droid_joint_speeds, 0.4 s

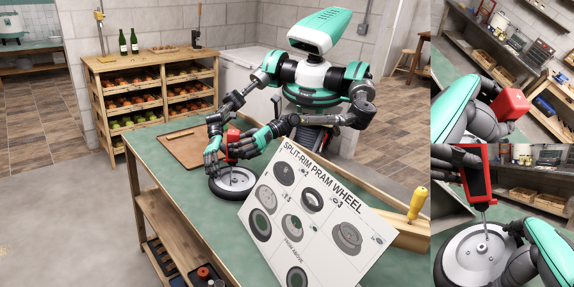R joints 71 20 -42 58 64 -46 26, 756 -65 872, 10 63 -77, 99 1 14, 96, tips 16 -13 122, 21 106 124, 4 106 125, -13 107 122, -28 105 102. L joints 93 20 -74 61 45 -25 110, 802 -10 1020, 41 -85 -33, -90 -44 0, 36, tips 15 -19 124, 21 -70 126, 4 -70 126, -12 -71 121, -28 -67 109. Torso joints 172. Base. Camera 1587 463 1523, -72 -50 -48, -57 82 0

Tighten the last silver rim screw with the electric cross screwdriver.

[0.00, 0.00, 0.00, 0.00, 0.00, 0.00, 0.00, 0.07, 0.000, 0.000, 0.000, 0.000, 0.000, 0.000, 0.000, 0.000, 0.000, 0.000, 0.000, 0.000, 0.000, 0.000, 0.000, 0.00, 0.00, 0.00, 0.00, 0.00, 0.00, 0.00, 0.78, 0.000, 0.000, 0.000, 0.000, 0.000, 0.000, 0.000, 0.000, 0.000, 0.000, 0.000, 0.000, 0.000, 0.000, 0.000, 0.000, 0.000, 0.000, 0.000]
